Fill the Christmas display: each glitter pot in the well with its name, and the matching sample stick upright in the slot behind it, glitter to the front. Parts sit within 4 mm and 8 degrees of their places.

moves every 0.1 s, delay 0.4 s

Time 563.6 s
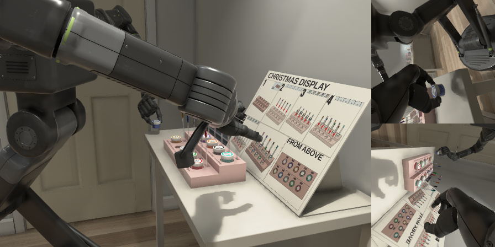C515 R528549403577550540454500589025t515519625i515574626m506544574r490541566l479539560e438490345 L468579544547576456569499572016t515476624i515432625m507457567r490460560l479461554e423482610

L515488448500490500500
L512491449499490500500
L510494452499491500500m500499499r499498499l500499499e526539489
L509497451499491500500e530543484
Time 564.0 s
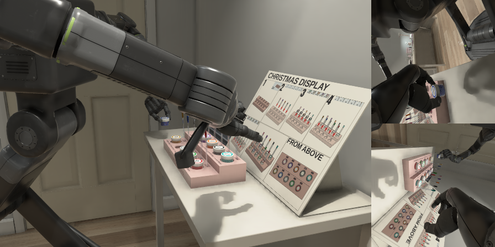C515 R528549403577550540454499589025t515519625i515574626m506544574r490541566l479539560e438490345 L479571523551577460563499578017t515476624i515432625m507457564r490459557l478459552e429493610

L511500453500491500500
L513505458500490500500
L516509466500491500500
L514514478500494500500
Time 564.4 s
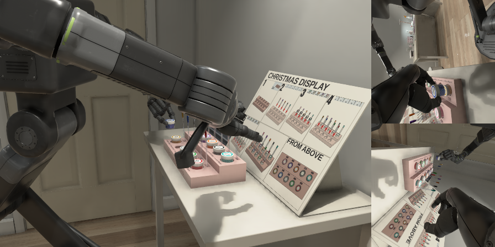C515 R528549403577550540454500589025t515519625i515574626m506544574r490541566l479539560e438490345 L483569505555576466553500585017t515476624i515432625m507455563r490458556l478458551e436506607

L511517488500496500500
L506516497
L502512500
L500506501
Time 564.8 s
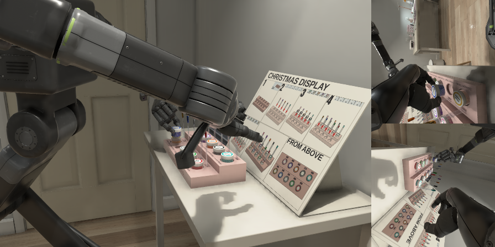C515 R529549403577550540454499589025t515519625i515574626m506544574r490541566l479539560e438490345 L490572488558577473542500591017t515476624i515432625m507455562r490457556l478458551e449528595

hold
hold
hold
L500500500
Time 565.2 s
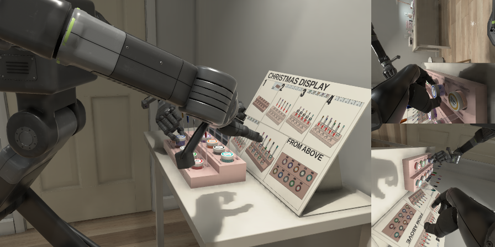C515 R529549403577550540454499589025t515519625i515574626m506544574r490541566l479539560e438490345 L492578487559577474540500591017t515476624i515432625m507455562r490457556l478458551e449532593

L500502500
L500503500
L500504501
L500505501
L499506501
L499505500
